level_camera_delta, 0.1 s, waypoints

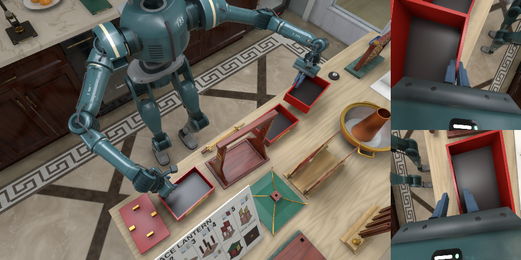R -106 985 346, 33 90 29, 65 1 -76, 36. L 492 961 841, -28 91 -30, -73 0 68, 6. Base. Camera 1064, -1 86 52, 100 1 0

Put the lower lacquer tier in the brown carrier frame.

R500500500500500500501 L457478477499501499494 B500500500
